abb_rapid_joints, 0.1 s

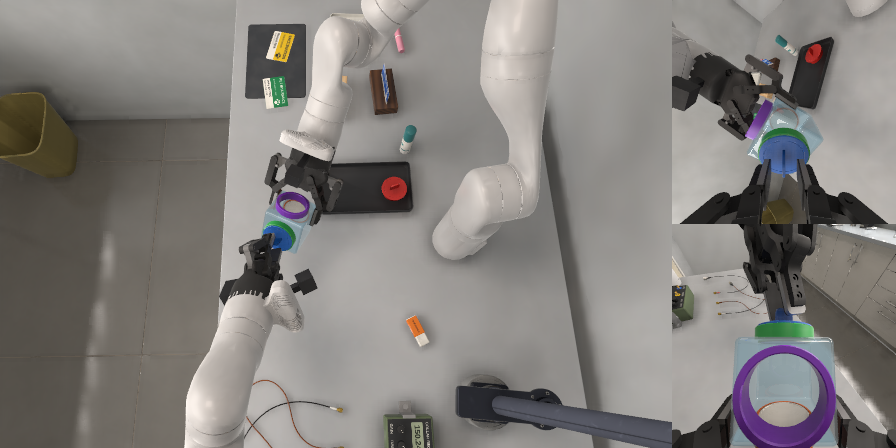R joints -75 41 -54 126 -25 36 121, 398 -318 162, 25 68 -68, 95 -32 3, 74. L joints 12 48 -47 95 -31 14 152, 426 -222 207, -2 -79 -62, -33 59 -74, 27. Camera 296 -46 971, 3 -29 -96, -100 -9 0
T_ROB_R: MoveAbsJ [-75.3,40.8,-54.0,126.3,-25.0,36.2,120.5], vmax, fine, tool0;
T_ROB_R: g_MoveTo 74.0;
T_ROB_L: MoveAbsJ [12.0,47.8,-46.6,95.4,-30.8,14.4,152.0], vmax, fine, tool0;
T_ROB_L: g_MoveTo 27.3;

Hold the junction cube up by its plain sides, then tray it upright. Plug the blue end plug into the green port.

T_ROB_R: MoveAbsJ [-75.3,40.7,-54.0,126.2,-25.0,36.3,120.5], vmax, fine, tool0;
T_ROB_R: g_MoveTo 64.6;
T_ROB_L: MoveAbsJ [12.1,47.8,-46.6,95.4,-30.7,14.6,152.1], vmax, fine, tool0;
T_ROB_L: g_MoveTo 31.5;
